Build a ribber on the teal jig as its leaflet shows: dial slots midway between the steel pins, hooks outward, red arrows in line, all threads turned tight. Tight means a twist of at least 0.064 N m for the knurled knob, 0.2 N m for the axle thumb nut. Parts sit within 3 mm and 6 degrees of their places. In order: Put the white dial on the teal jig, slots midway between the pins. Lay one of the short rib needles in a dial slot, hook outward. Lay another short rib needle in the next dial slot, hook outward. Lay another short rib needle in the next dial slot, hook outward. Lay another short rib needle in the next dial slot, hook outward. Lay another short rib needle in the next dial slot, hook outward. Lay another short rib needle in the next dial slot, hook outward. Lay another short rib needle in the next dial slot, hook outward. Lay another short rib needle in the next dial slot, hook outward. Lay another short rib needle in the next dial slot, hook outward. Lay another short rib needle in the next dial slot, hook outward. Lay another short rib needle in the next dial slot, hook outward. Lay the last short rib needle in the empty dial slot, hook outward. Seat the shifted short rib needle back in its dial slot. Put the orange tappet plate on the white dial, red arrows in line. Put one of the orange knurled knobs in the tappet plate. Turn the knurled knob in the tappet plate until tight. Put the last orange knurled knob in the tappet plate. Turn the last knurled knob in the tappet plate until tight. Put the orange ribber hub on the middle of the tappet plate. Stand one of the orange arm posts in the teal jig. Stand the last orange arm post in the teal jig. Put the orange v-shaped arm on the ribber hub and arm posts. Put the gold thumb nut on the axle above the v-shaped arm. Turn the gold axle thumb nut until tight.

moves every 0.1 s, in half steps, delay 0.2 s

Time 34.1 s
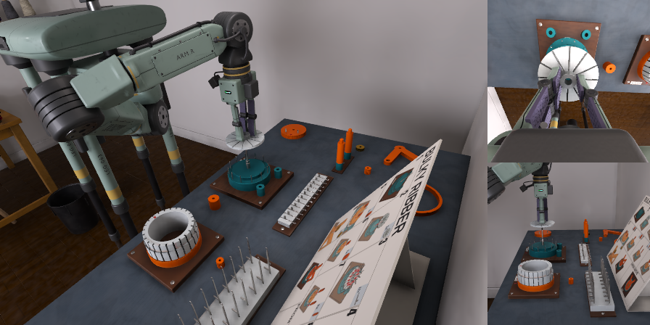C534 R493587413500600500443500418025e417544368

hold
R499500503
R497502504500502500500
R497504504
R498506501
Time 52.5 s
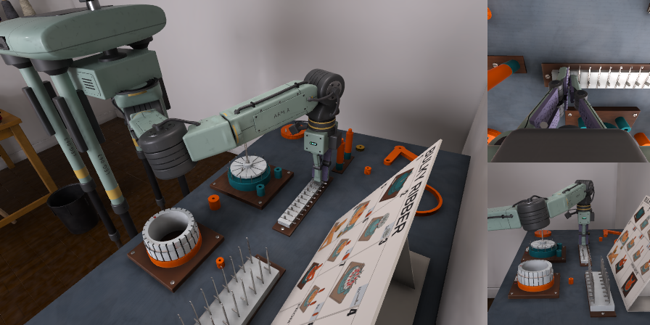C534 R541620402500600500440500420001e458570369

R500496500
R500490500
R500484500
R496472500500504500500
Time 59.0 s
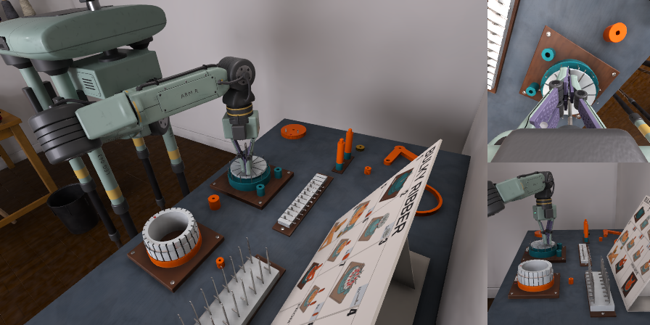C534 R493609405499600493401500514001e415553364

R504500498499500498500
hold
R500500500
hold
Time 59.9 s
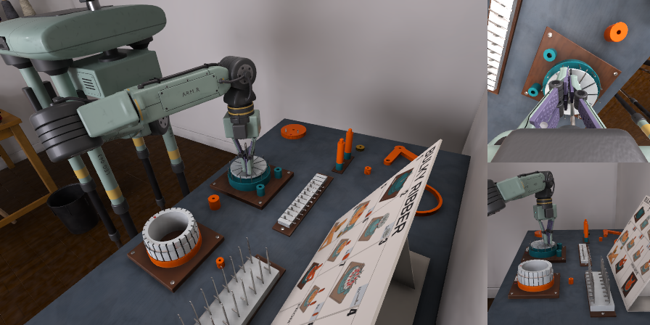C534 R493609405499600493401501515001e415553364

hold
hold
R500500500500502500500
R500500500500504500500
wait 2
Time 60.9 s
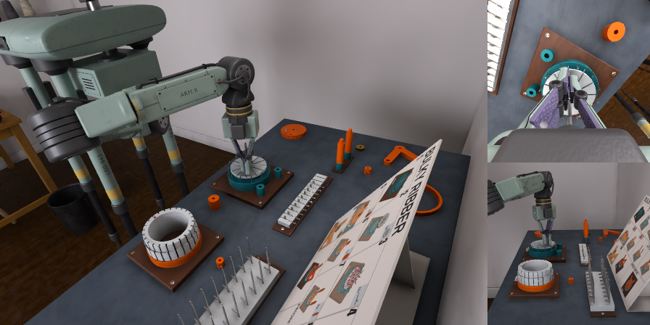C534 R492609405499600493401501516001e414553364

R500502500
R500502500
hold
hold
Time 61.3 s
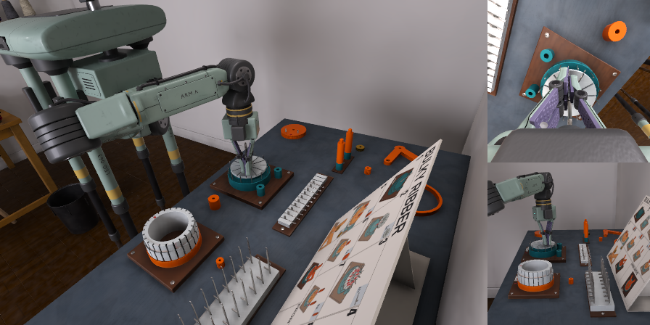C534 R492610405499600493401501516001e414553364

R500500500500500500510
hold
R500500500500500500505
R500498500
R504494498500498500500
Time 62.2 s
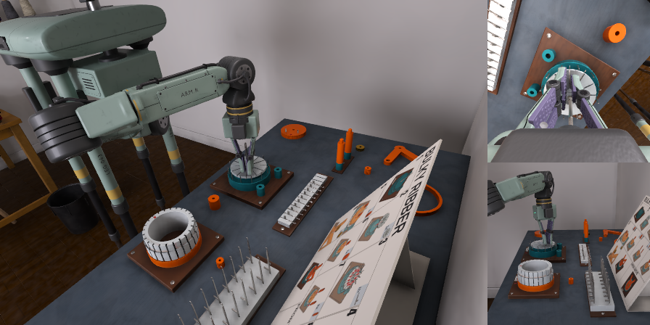C534 R493608404500600493401501513007e415553364

R599514480504432500500e582532495
R605522491504432500500e591536500
R606524498503432501500e597538506
R604524498504432503500e593536513
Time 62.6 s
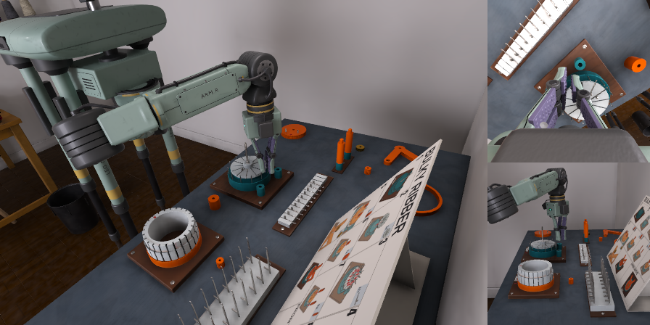C534 R511607399501600496405500470007e432560363

R602528499505434502500e589530519
R590532498503442501500
R562538499502460499500
R530540501499480498500
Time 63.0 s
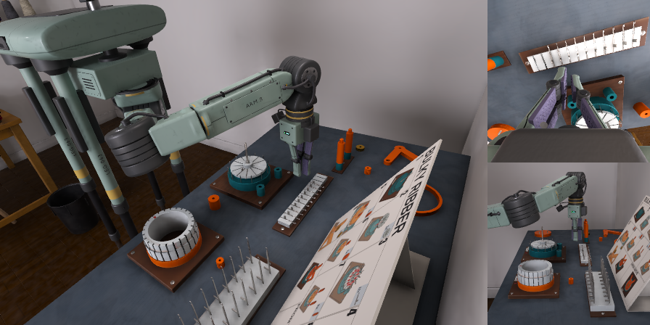C534 R532613399500600500429500430007e451566367

R509530500
R503516501
R500508500
hold
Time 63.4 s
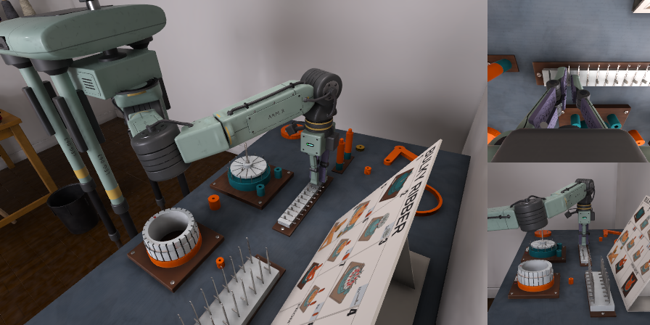C534 R538620399500600500439500420007e454570367

R500502500
hold
hold
R500500500500500500493
hold
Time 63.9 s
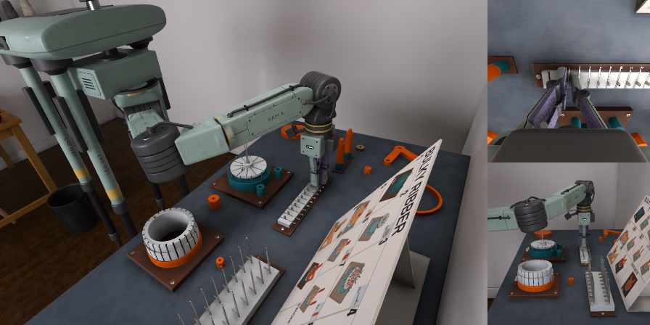C534 R538620399500600500439500421007e454571367

hold
hold
hold
hold
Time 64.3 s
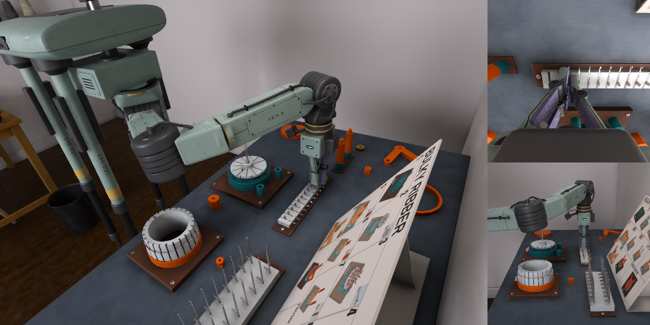C534 R538620399500600500439500421001e454571367

R500498500
R500496500
R500490500
R500486500
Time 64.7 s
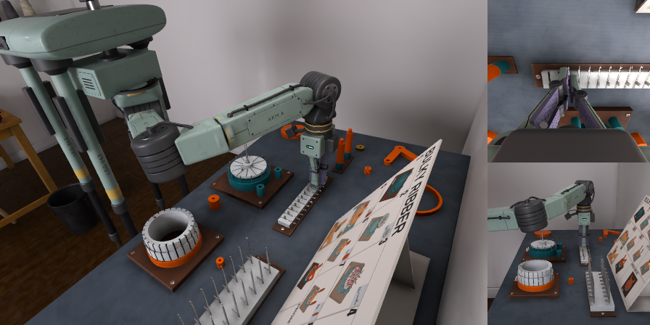C534 R538620399500600500439500421001e454570367

R496472502500502500500
R490456503500504500500e492476502
R470446506500512500500e477466498
R438446510501524502500e453464490
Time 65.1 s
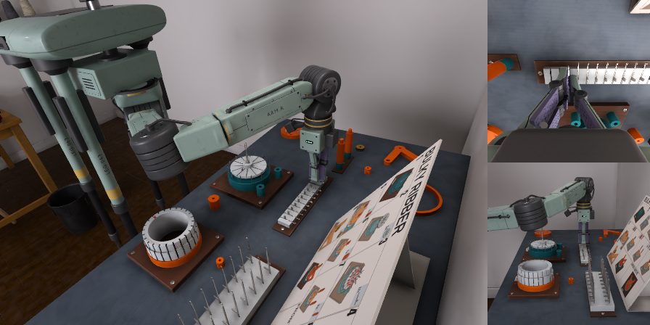C534 R537614399501600500438500421001e453568367

R418456513500534500500e434470483
R410470517500536500500e427478482
R412486516498534501500e429482486
R414498515498532501500e429488488
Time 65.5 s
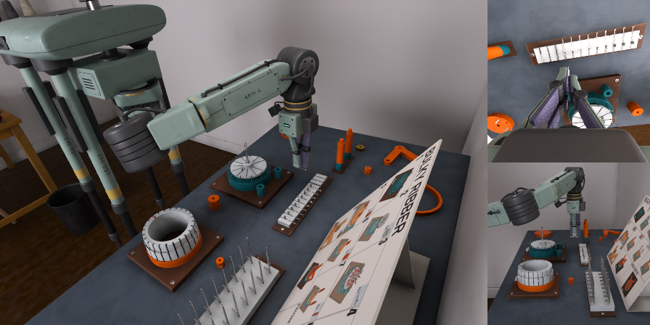C534 R522605402502600499423501436001e441561364

R417502516497532499500e429488490
R418504515497530499500e428486495
R430510512498526501500
R453520509500518500500
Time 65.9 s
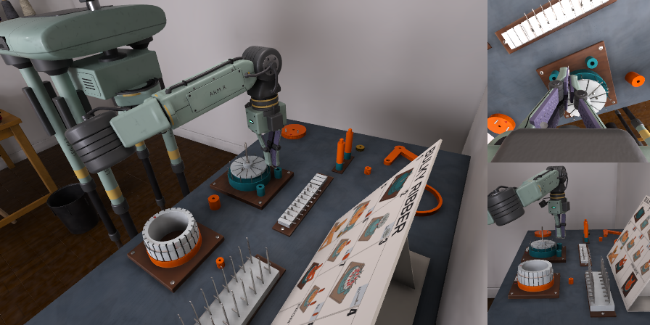C534 R505605405502600496411500455001e426558363

R476522505500510500500
R490516503
hold
R500502500
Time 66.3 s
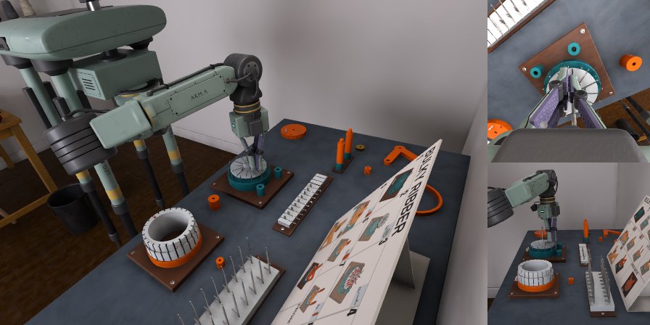C534 R498608406502600495407500463001e420559362

hold
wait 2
R496502497
R492502497
R494502496
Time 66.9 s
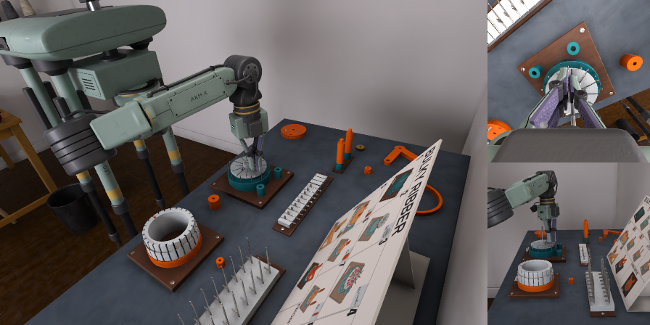C534 R498609406502600495407500463001e420559362

hold
hold
hold
R500502500
R500504500
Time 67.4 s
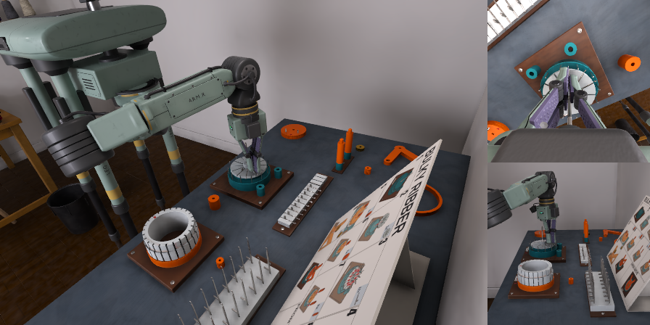C534 R497609406502600495407500463001e419559362

R500506500
hold
hold
hold
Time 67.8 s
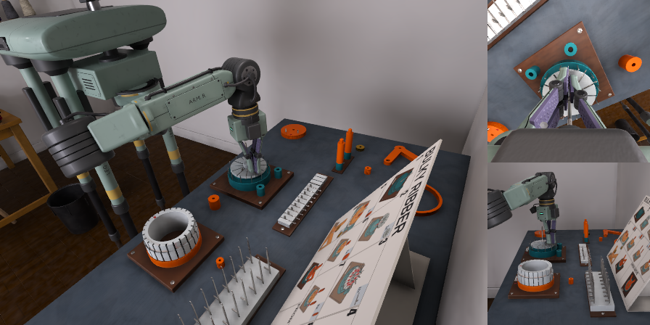C534 R497610406502600495407500463001e419560362

R498500501500500500510
hold
R500498500
R500496500
R513492498500496500500
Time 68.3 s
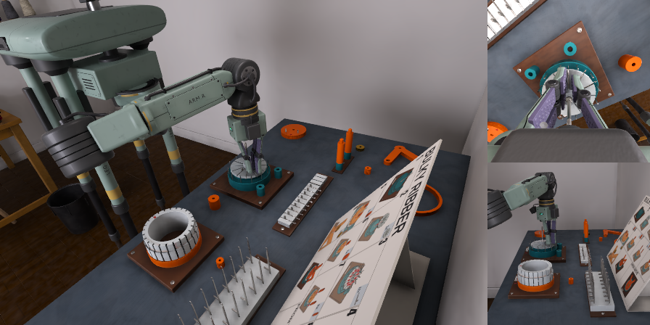C534 R496609406502600495407500463015e419560362

R528482493501488502492
R553486485503478501500
R581504478503468501500
R600518473503460501500e582522504
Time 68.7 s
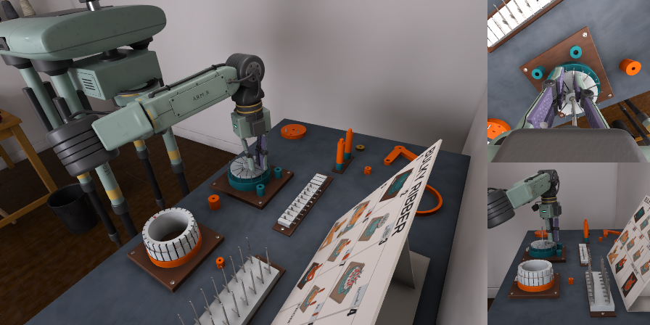C534 R502607404502600496410500455013e424560362

R609522472504458503500e588518511
R606524471503458501500
R602528472501458502500
R581534478500466500500
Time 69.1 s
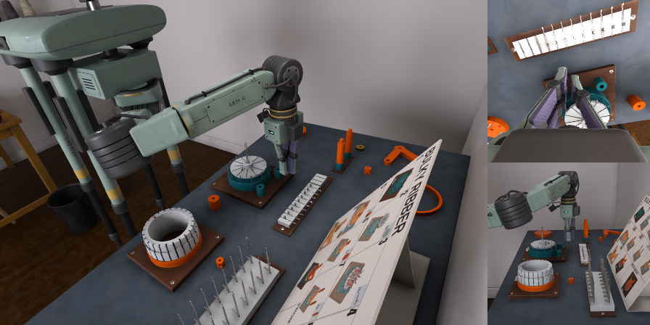C534 R524611399500600500427500432006e442565364

R548540488499482498500
R520538495499492498500
R505522497
R500512500
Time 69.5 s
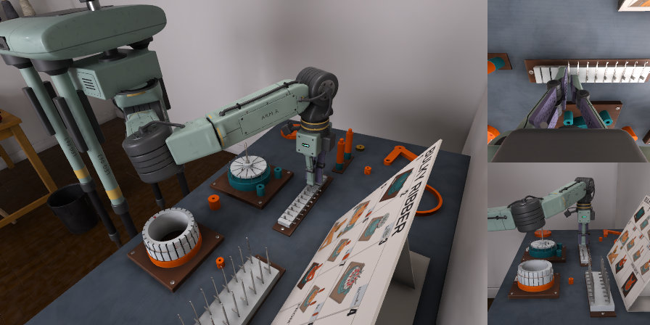C534 R535618395499600500439500421006e451569366

R500506500
R500504500
hold
hold
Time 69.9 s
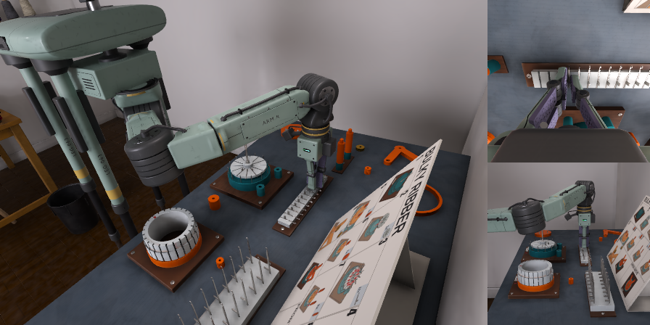C534 R536620395500600500440500420006e451571366

hold
R500500500500500500494
hold
hold
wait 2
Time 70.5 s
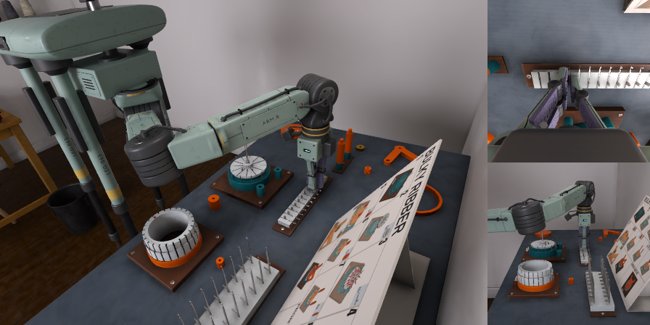C534 R536620395500600500440500420001e451571366

hold
R500498500
R500496500e498490501
R500490500
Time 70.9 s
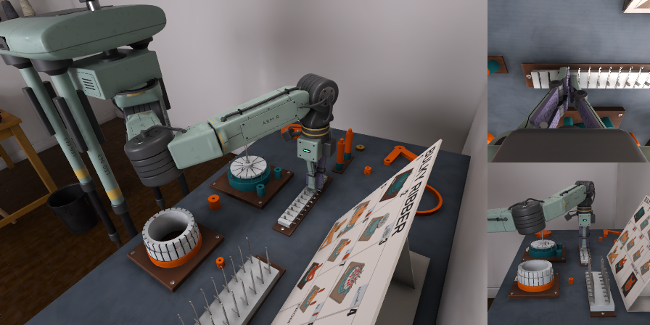C534 R536620395500600500440500420001e451571366

R500484500
R495470503
R486450507500502500500
R463440516
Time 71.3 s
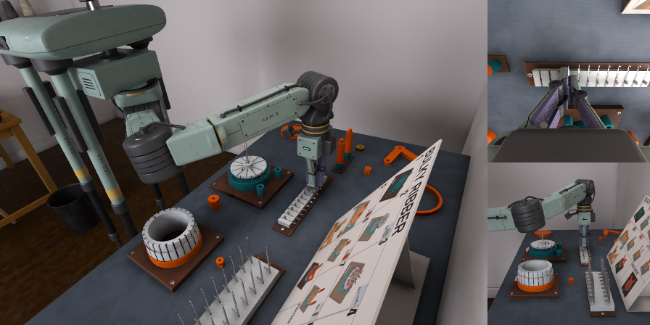C534 R535618395500600500440500420001e451569366

R433444526e451468491
R415460535500502500500e435474485
R409478538499502498500e435488485
R407494538499502498500e433494486
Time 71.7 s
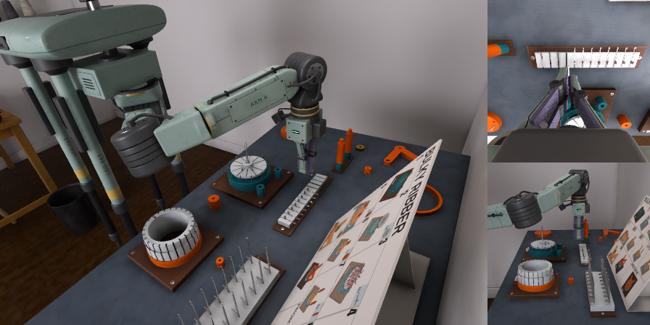C534 R526606399501600499439500421001e442563364

R409502538497502499500
R424510531497500499500
R446520522499500498500
R470524512
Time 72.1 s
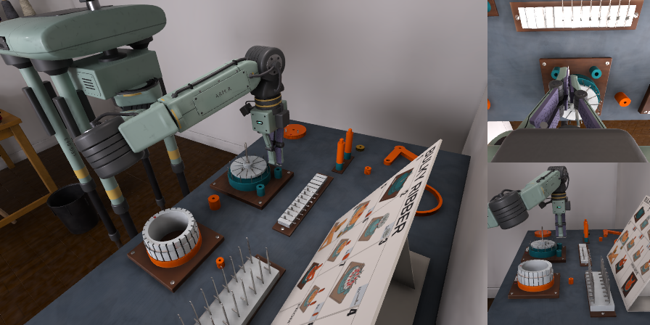C534 R507605407504600497438500422001e428562362

R487516506
hold
R500502500
hold
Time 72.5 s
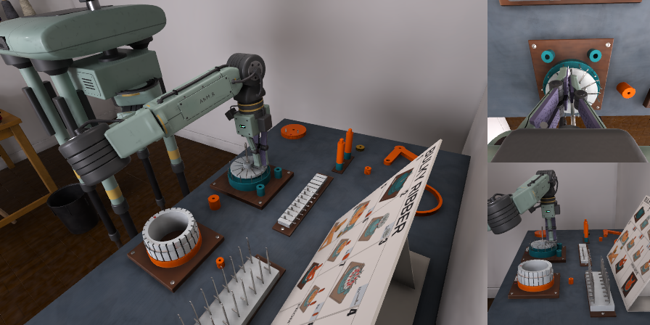C534 R501609410504600497438500422001e426564361

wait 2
R498502496
R495502494
R495502494
hold
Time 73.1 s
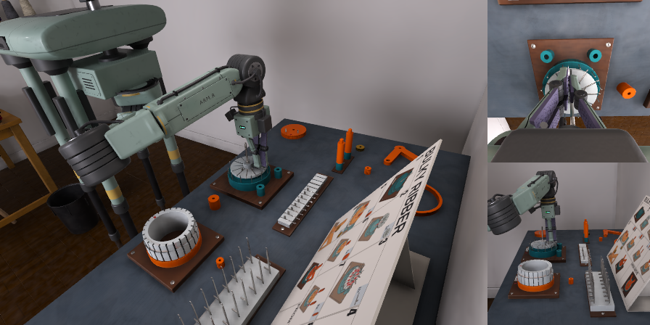C534 R501609409504600497438500422001e425565361

hold
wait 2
R500500500500502500500
hold
hold
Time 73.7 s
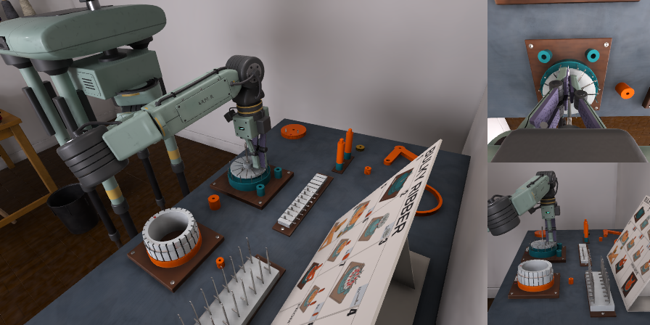C534 R500609409504600497438500422001e424565361

R500502500
R500504500
R500504500
R500504500
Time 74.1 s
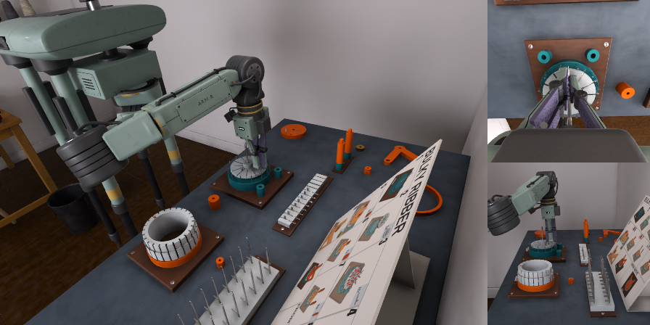C534 R500609409504600497437500422001e424565361

hold
hold
hold
R500500500500500500510
hold
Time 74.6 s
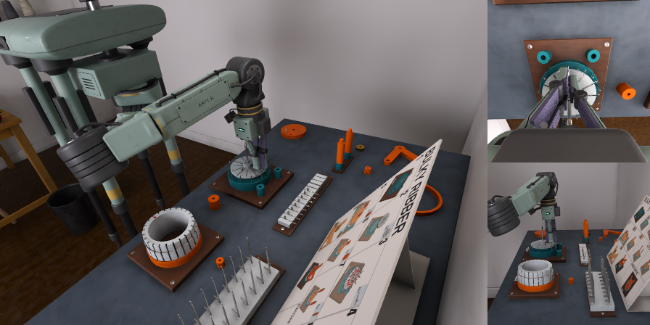C534 R500610409504600497437500422001e424565360

R500498500
R501496502
R510490497
R523482489501498502492
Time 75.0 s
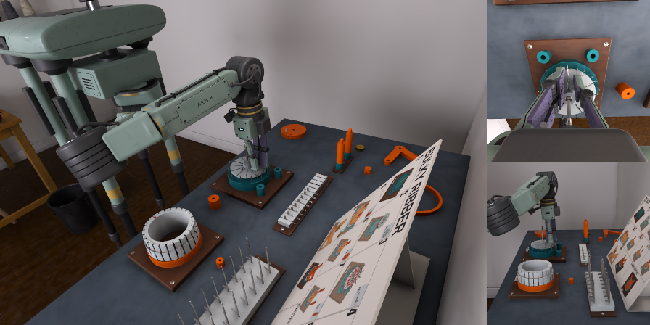C534 R500609409504600497437500422015e424565361

R544486476e529490506
R569504464501498502500e546498507
R587518455502498504500e559508507
R593524453504496503500e564516509
